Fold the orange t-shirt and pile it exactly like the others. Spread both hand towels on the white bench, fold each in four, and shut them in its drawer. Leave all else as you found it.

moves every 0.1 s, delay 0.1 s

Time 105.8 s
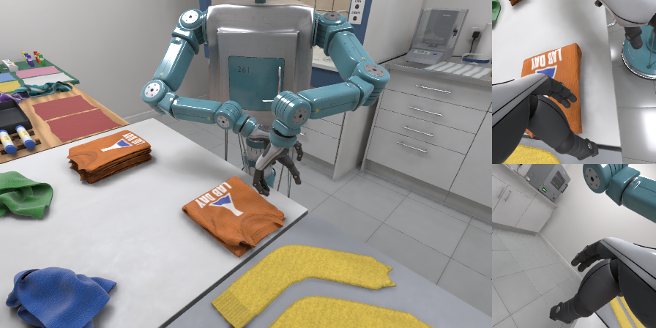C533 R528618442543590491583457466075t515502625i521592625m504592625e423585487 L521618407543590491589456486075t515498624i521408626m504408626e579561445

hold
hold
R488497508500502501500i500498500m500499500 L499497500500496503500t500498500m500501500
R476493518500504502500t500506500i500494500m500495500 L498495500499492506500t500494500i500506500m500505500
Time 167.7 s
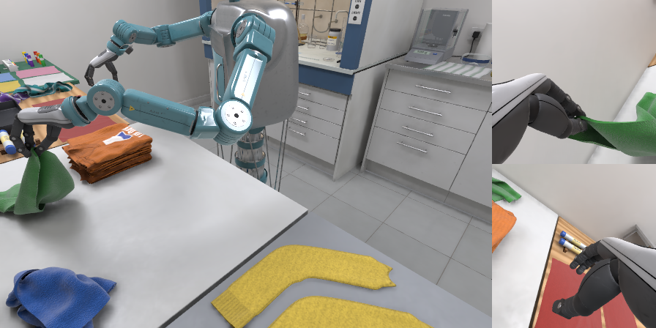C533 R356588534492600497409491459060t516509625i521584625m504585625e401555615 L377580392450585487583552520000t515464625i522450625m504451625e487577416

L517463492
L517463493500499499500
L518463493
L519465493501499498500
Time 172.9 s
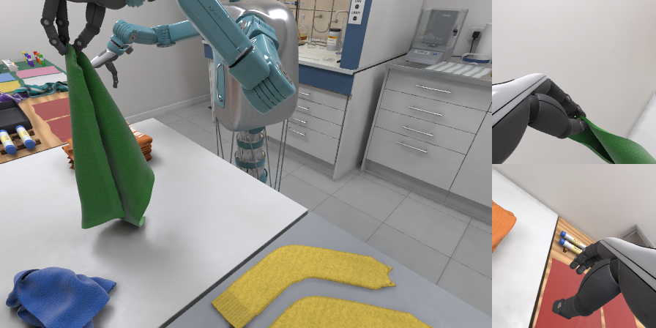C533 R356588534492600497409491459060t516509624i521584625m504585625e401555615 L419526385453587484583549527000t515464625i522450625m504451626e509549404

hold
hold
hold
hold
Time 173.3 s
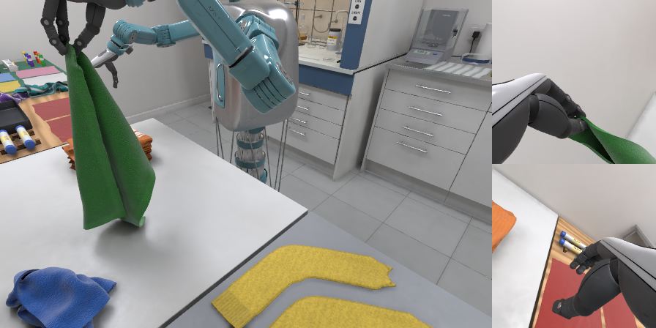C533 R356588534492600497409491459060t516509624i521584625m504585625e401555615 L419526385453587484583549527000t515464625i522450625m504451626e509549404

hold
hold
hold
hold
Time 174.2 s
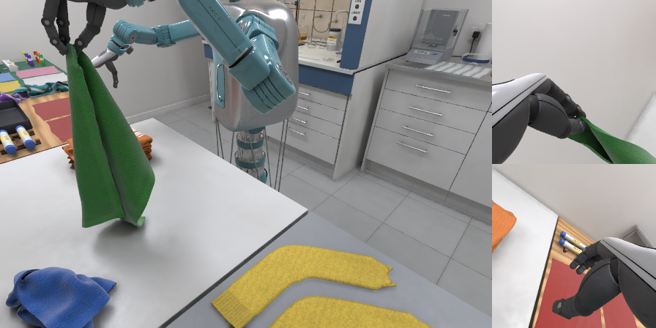C533 R356588534491600496409490459060t516509624i521584625m504585625e402555616 L419525386453587484583549527000t515464625i522450625m504451626e509550404

R513497516496496508500 L524494512500498500500
R516496519495495509500 L529494513500497500500
R518495521494494510500 L533493514500497500500
R519495523493493511500 L535492515
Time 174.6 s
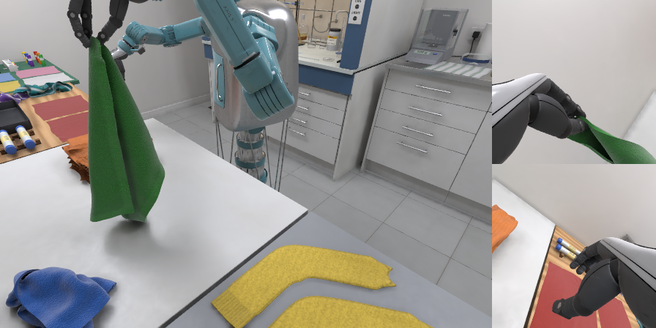C533 R361586540481598489414478454060t516509624i521584625m504585625e407557628 L429523390453587483581550530000t515464625i522450625m504451626e510555405

R518496522493493510500 L535491515501498499500
R517496519494494509500 L531492513501497499500
R514496517495495508500 L527494511500497499500
R511498514496496507500 L521495509e506498500
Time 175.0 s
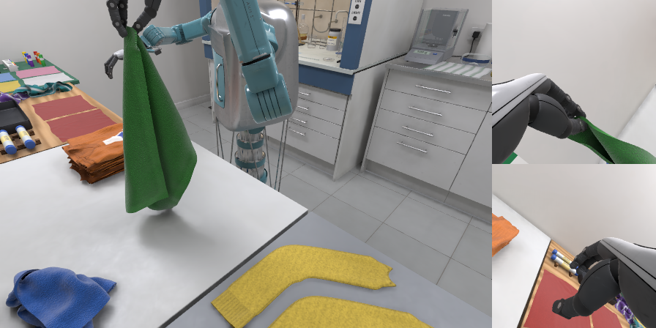C533 R368584549468592478423461449060t516509624i521584625m504585625e418557644 L444520396454587481580550533000t515464625i522450625m504451626e510557406

R509499511497497505500 L516496507500499499500e509496500
R506499506 L509497504e507496499
Le503498499
L500500500
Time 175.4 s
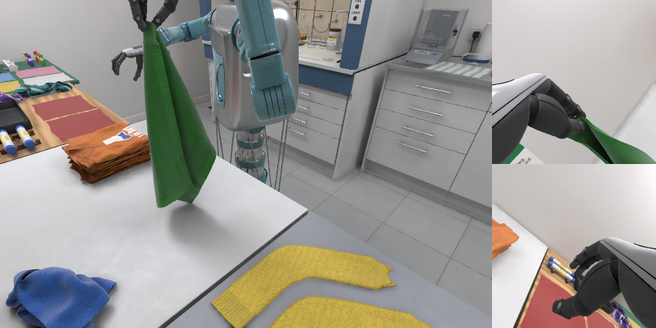C533 R372583553462588472429453448060t516509624i521584625m504585625e425555651 L451518399455587480580550534000t515464625i522450625m504451626e512556406

hold
hold
hold
hold
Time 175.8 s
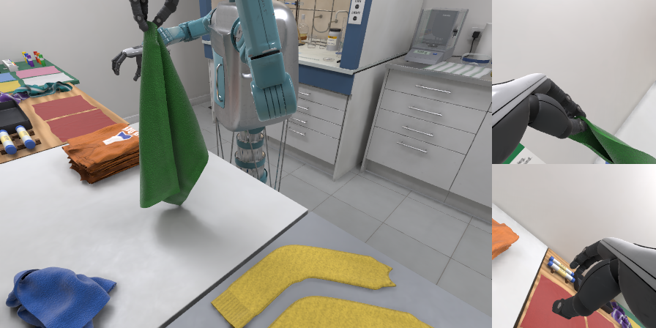C533 R372583553462588472429453448060t516509624i521584625m504585625e425555651 L451518399455587480580549534000t515464625i522450625m504451626e512556406

R499500501
hold
hold
hold
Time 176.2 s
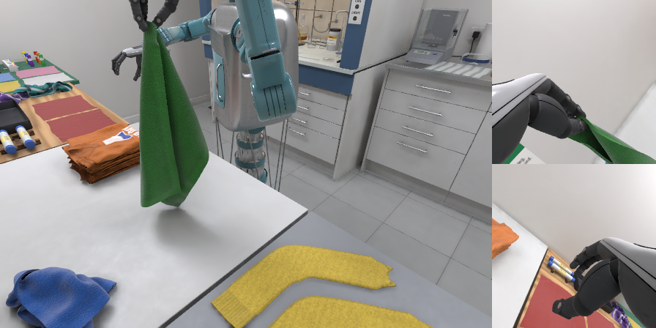C533 R372583553462588472429453448060t516509624i521584625m504585625e425554651 L451518399455587480580549534000t515464625i522450625m504451626e512556406

hold
hold
L499499500
L498499501 B499500501
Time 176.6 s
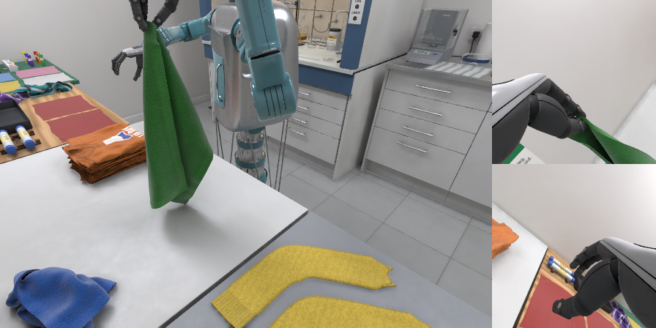C533 R372583554462588472429453448060t516509624i521584625m504585625e425554651 L451518399455587480580549534000t515464625i522450625m504451626e512556406

L496500503 B499502503
L494500504500501501500 B498503504
L491500504 B497504505
L488500506500502500500 B497505506
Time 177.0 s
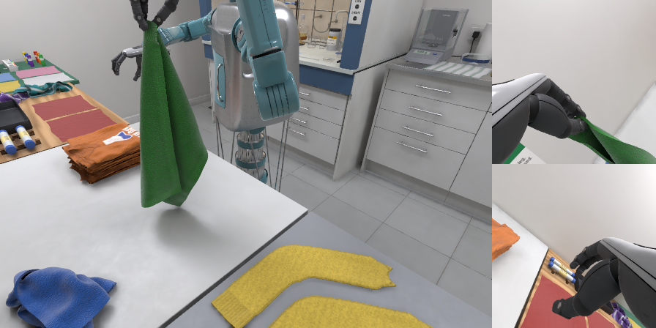C533 R373583552463588472429453448060t516509625i521584625m504585625e425554650 L451518399454587480580550534000t515464625i522450625m504451626e514556405

L486499508500502500500 B496506508
L484500509500502500500 B495507509
L483500510500502500500 B495507510
L481500511500503500500 B494508511
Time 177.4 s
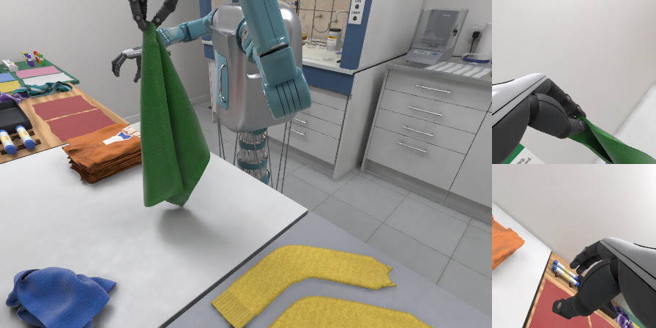C533 R375583547463588471430453446060t516509624i521584625m504585625e425554646 L451518399455587480580550534000t515464625i522450625m504451626e520553403

L478500512500503500500 B494509512
L477500513500503501500 B493510513
L475500514500503501500 B493511514
L474499515500503500500 B492511515
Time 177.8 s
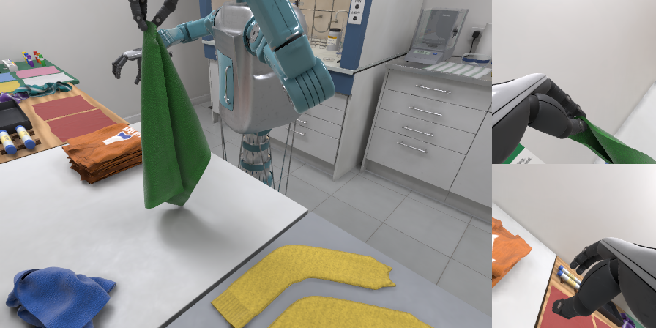C533 R378583539464588470432453443060t516509624i521584625m504585625e425554640 L450518399455587480580550534000t515464625i522450625m504451626e531547400

L473499516500504500500 B492511516
L472499517501504501500 B491512516
L470500517501504501500 B491513517
L470500516500504501500 B491513517
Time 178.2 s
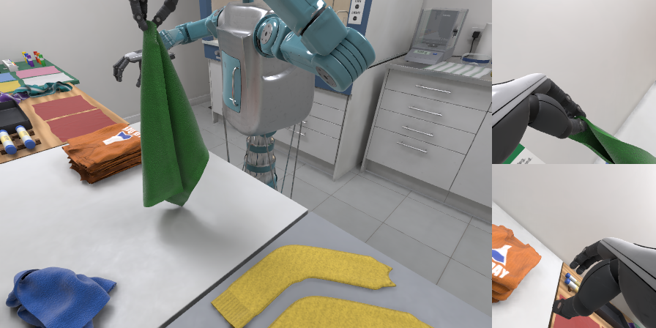C533 R383583530466588468435453440060t516509624i521584625m504585625e425554633 L451518399455587480580549534000t515464625i522450625m504451626e547532398

L469500517500504501500 B491513518
L467499519500504501500 B491513518
L467499519500504500500 B491514518
L467500519500504500500 B490514518
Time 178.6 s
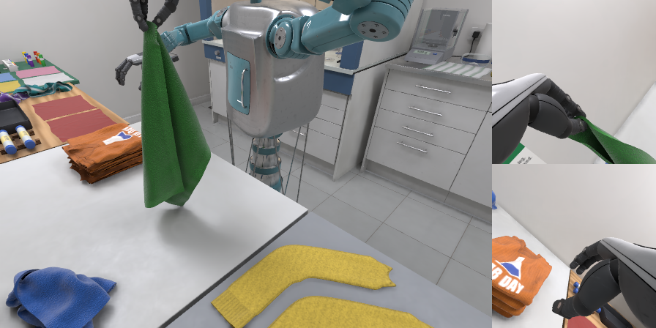C533 R390583519468588466438453437060t516509625i521584625m504585625e425554624 L451518399455587480580550534000t515464625i522450625m504451626e561510402

L467500519500504501500 B490514518
L468499519500505501500 B491513518
L468499519500505501500 B491513518
L468500518501504500500 B491513517
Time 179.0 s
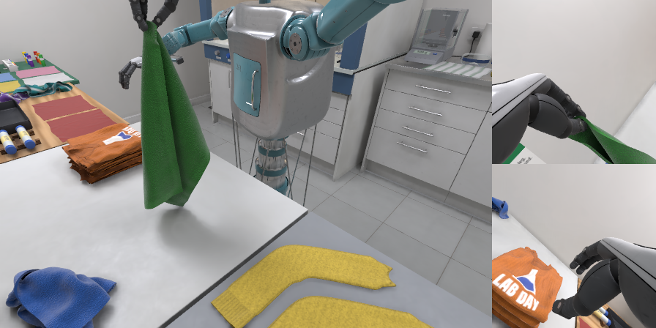C533 R397583508470588464442453433060t516509624i521584625m504585625e427554615 L451518399455587480580550534000t515464625i522450625m504451626e564495404

L470500517500504500500 B491513517
L471500517500504501500 B491513517
L472500517500503501500 B491512516
L473499515500503500500 B492511515
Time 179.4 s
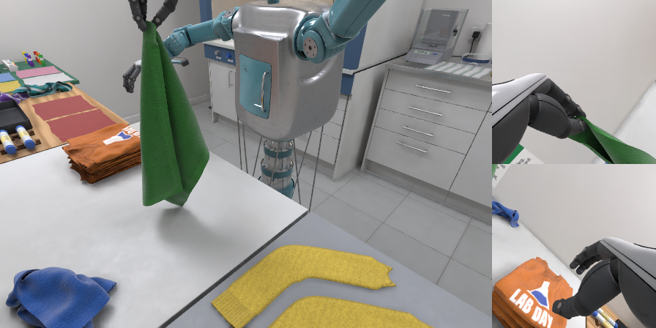C533 R404583498472588463446453430060t516509624i521584625m504585625e428554606 L450518399455587480580549534000t515464625i522450625m504451626e564487406

L474499515500503500500 B493511514
L475500514500503501500 B493510513
L478500512500503501500 B493509513
L480499512500503500500 B494509512
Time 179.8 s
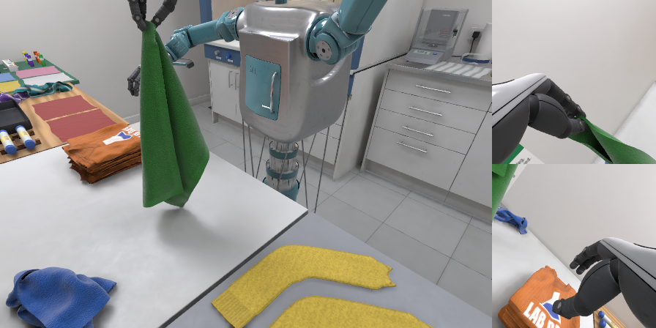C533 R411583490473588462449453428060t516509624i521584625m504585625e430554599 L450518399455587480580550534000t515464625i522450625m504451626e564483408

L481499511500502500500 B495508511
L483500509500502500500 B495507509
L485501508500502500500 B495506508
L488499508500502501500 B496506507
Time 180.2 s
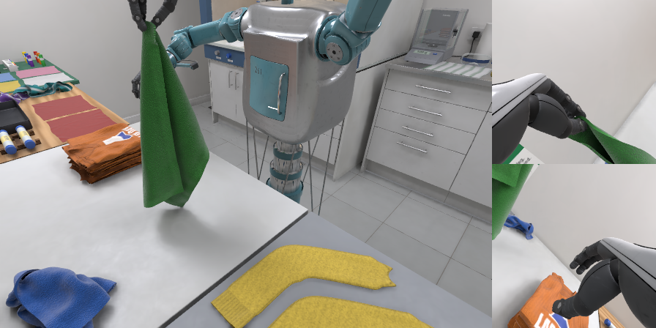C533 R416583484475588461451453426060t516509624i521584625m504585625e432554594 L450518399455587481580549534000t515464625i522450625m504451626e564481409

L490500507 B497505506
L492500504500501500500e493503497 B498503505
L494500503e495504496 B499502503
L496500502e497503497
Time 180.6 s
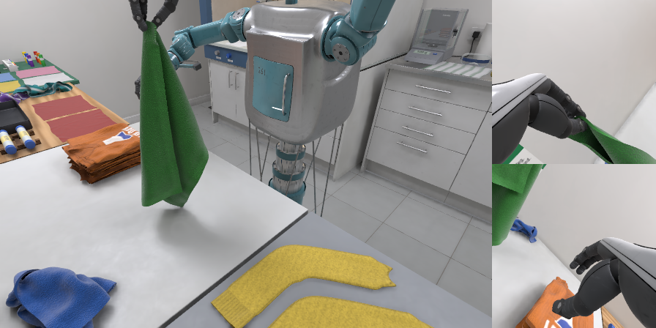C533 R419583481475588460453453425060t516509625i521584625m504585625e433554591 L450518399454587481580550534000t515464625i522450625m504451626e564481409

B499501501
hold
hold
hold
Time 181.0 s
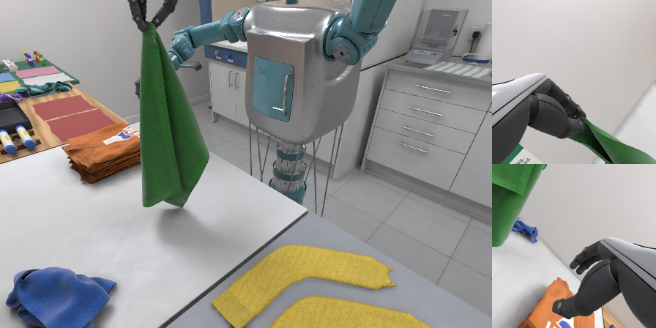C533 R420583480476588460453453425060t516509624i521584625m504585625e433554590 L450518399454587480580550534000t515464625i522450625m504451626e564481408

hold
hold
hold
hold
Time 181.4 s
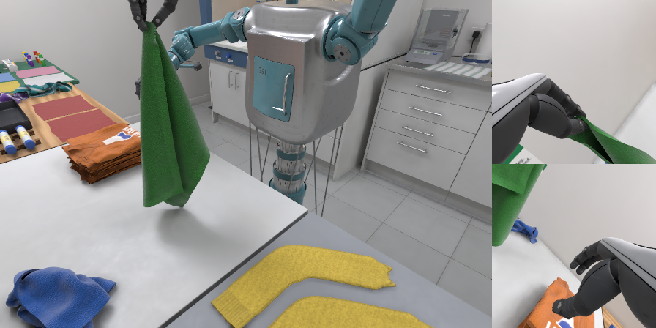C533 R420583480476588460453453425060t516509624i521584625m504585625e433554590 L450518399454587481580550534000t515464625i522450625m504451626e564481408

hold
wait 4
R501497496500498497500 L501500501500503499500
R502493491500496493500 L502499502500506499500e505507493
R502491489499496492500 L503498502500507499500
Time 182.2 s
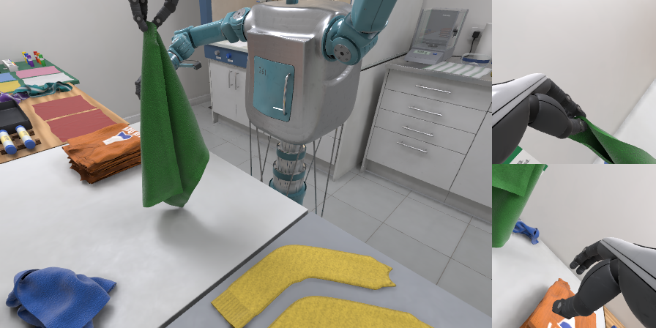C533 R420582479479589460453455424060t516509625i521584625m504585625e433554590 L451518399455587482581549532000t515464625i522450625m504451626e564482408

R503491488499496492500 L503499502501508499500e506510489
R503491488499495491500 L503498504501509499500
R504492487499495490500 L503499503500509499500e505512488
R504492486499495490500 L503498503500509499500e504515487
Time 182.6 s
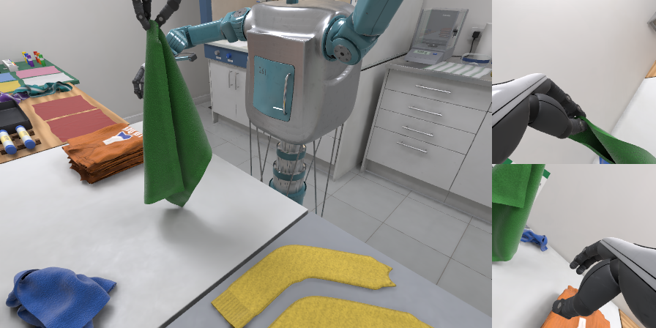C533 R422579474493590458453460422060t516509624i521584625m504585625e430553587 L452518401454588488585548522000t515464625i522450625m504451625e567485404

R504491485499494489500 L503499503501509499500
R504491484499494489500 L503498503501510499500
R505490483499494488500 L504498504500511499500
R506491482499493488500 L504499504500512499500
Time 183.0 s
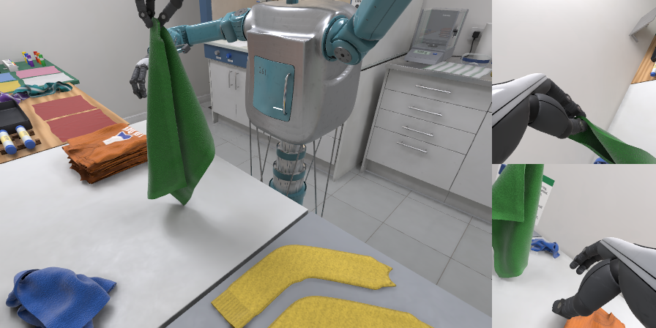C533 R425575467511589457453466418060t516509625i521584625m504585625e428551581 L453517402454589494588546510000t515464625i522450625m504451625e568491399

R507491480499493487500 L504499503500512498500
R508492480499493487500 L504499504500512498500
R508493479499494487500 L503499504500512498500
R509494479499495486500 L504499504500512498500
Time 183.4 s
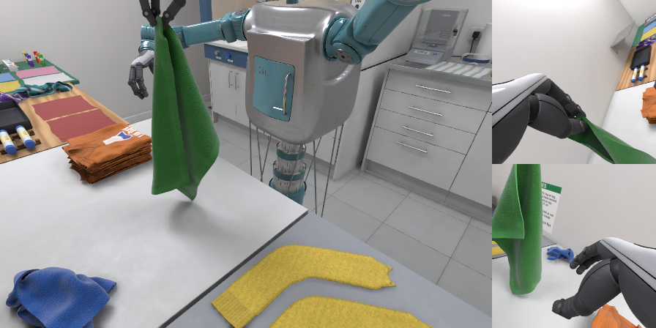C533 R428571459532585458456473414060t516509624i521584625m504585625e425551573 L455517404456590502590544495000t515464625i522450625m504452625e568497395

R509493478500495486500 L504499504500512499500
R510493478500495486500 L504499504500512499500
R511494478500495486500 L503500504499512498500
R510496478501495486500 L503500504499512498500
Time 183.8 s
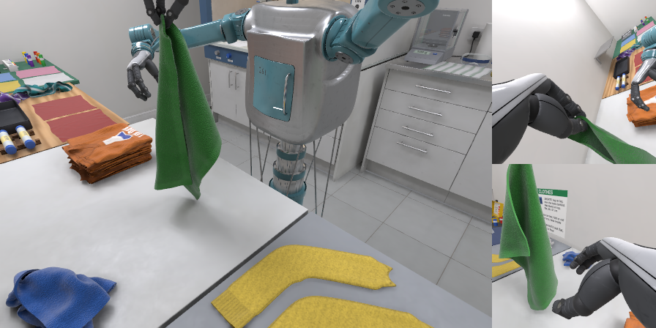C533 R433568450552576461458482411060t516509625i521584625m504585625e424553562 L457516406459591510588542479000t516464625i522450625m504452625e566502392

R510496478501496487500 L503499504500512499500
R510496479500496488500 L503499503500511499500
R511497480500496489500 L503500503499510499500
R510498481500497489500 L502500504499509498500
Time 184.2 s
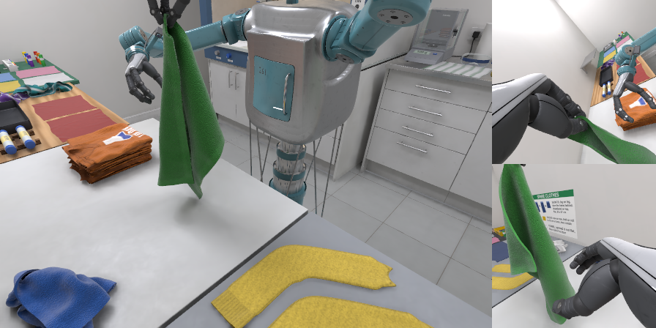C533 R438566441567565465462491408060t516509625i521584625m504585625e424556551 L458516408463591515584540464000t516464625i522450626m504452625e563505391

R510498482501497489500e503502479 L502500504500509498500
R509498483501497490500 L502499503500508499500
R509498483500497491500 L502499502500508499500
R510499484500497491500 L502499503500508499500
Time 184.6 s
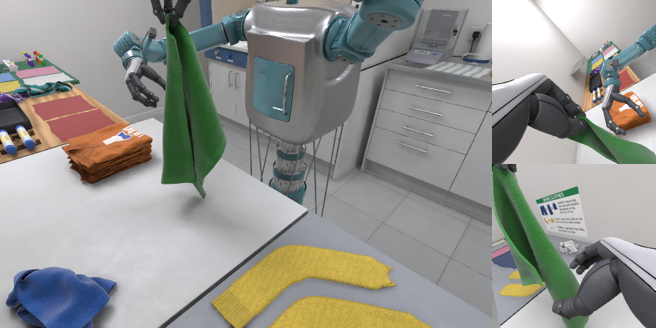C533 R442565433578554469465497406060t516509625i521584625m504585625e425557541 L459516410467592519580538454000t516464625i522450626m504452625e560507391

R509499485500498492500 L501500503500507499500
R505499491500499495500 L501500501500504500500
R502500497 L501500500
hold
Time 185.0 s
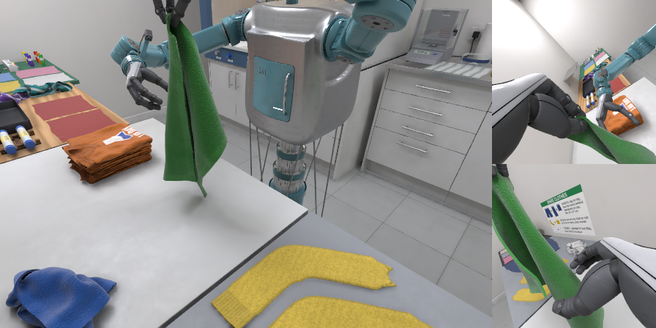C533 R446564429584547472468500405060t516509625i521584625m504585625e428559534 L460516410469593522576538447000t516464625i522450626m504452625e557507391

hold
hold
hold
hold
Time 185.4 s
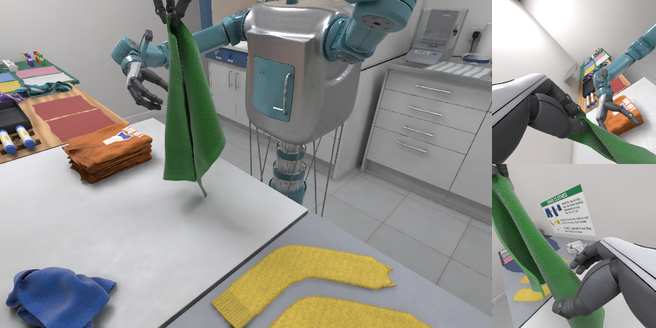C533 R446564429584547472468500405060t516509625i521584625m504585625e428559534 L460516411469593522576538448000t516464625i522450626m504452625e557508391

hold
hold
hold
hold
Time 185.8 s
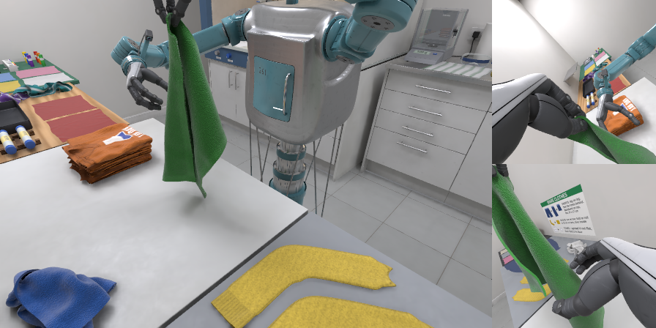C533 R446564429584547472468500405060t516509625i521584625m504585625e428559534 L460516411469593522576538448000t516464625i522450626m504452625e557508391

hold
hold
hold
hold
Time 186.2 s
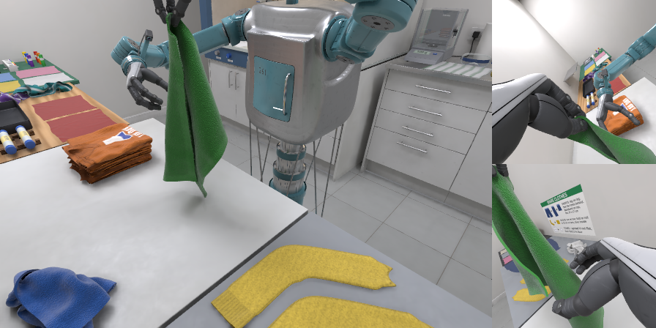C533 R446564429584547472468500405060t516509625i521584625m504585625e428559534 L460516411469593522576538448000t516464625i522450626m504452625e557508391

hold
hold
hold
hold
